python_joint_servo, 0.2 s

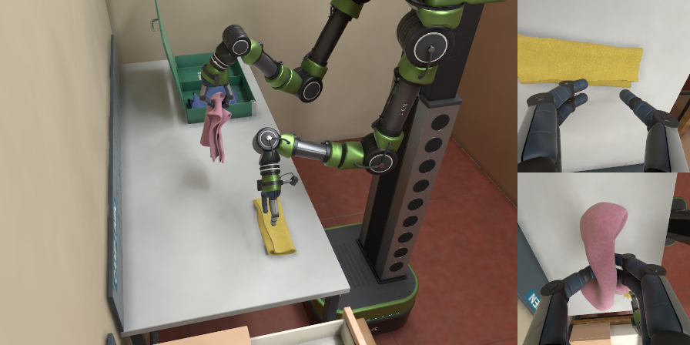R joints -15 22 115 -12 -98 -167, 575 -108 1104, 0 0 -100, -100 5 0, 7, tips 0 -11 141, 12 14 145, -12 13 145. L joints -14 3 101 -49 -108 -92, 472 224 897, 1 12 -99, 4 99 12, 45, tips 0 32 146, 12 -31 147, -12 -31 147. Torso joints 698. Base. Camera 764 1228 1953, -18 -74 -65, -97 24 1
right.servo_j([-0.267, 0.380, 2.007, -0.202, -1.707, -2.918])
right.gripper.move(0.007)
right.move_thumb(0.000, -0.011, 0.141)
right.move_index(0.012, 0.014, 0.145)
right.move_middle(-0.012, 0.013, 0.145)
left.servo_j([-0.240, 0.047, 1.763, -0.849, -1.877, -1.611])
left.gripper.move(0.045)
left.move_thumb(0.000, 0.032, 0.146)
left.move_index(0.012, -0.031, 0.147)
left.move_middle(-0.012, -0.031, 0.147)
torso.move(0.698)
base.move(0.000, 0.000, 0.000)

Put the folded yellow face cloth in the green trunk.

right.servo_j([-0.267, 0.380, 2.007, -0.201, -1.707, -2.921])
right.gripper.move(0.000)
right.move_thumb(0.000, 0.012, 0.128)
right.move_index(0.012, -0.007, 0.136)
right.move_middle(-0.012, -0.007, 0.135)
left.servo_j([-0.239, 0.046, 1.763, -0.849, -1.876, -1.611])
left.move_thumb(0.000, 0.031, 0.146)
left.move_middle(-0.012, -0.030, 0.147)
base.move(-0.009, -0.054, 0.000)
